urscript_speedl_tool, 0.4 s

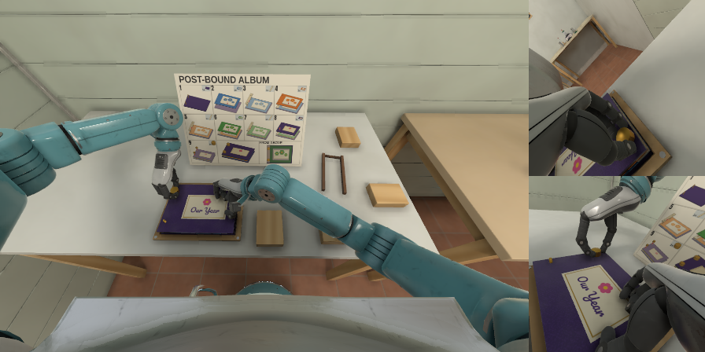R -133 495 241, -41 86 -29, -57 0 82, 31, tips 16 14 107, 16 77 107, 7 44 74. L -284 478 293, 0 100 -1, 10 0 99, 18, tips 20 -30 125, 25 -65 126, 5 -61 125. Base. Head 0 54. Camera 1361, 0 81 58, 100 0 0

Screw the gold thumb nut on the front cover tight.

speedl(in_tool([0.000, 0.000, 0.000, 0.00, 0.00, 0.00]), a=5) # right
rq_move(172) # right
set_thumb([0.000, 0.000, 0.000]) # right
set_index([0.000, 0.000, 0.000]) # right
set_middle([0.000, 0.000, 0.000]) # right
speedl(in_tool([-0.001, 0.001, 0.001, -0.01, 0.01, -1.64]), a=5) # left
rq_move(180) # left
set_thumb([-0.003, 0.016, 0.000]) # left
set_index([0.000, -0.014, 0.001]) # left
set_middle([0.000, -0.016, 0.001]) # left
set_base([0.000, 0.000, 0.000])
set_head([0.00, 0.00])
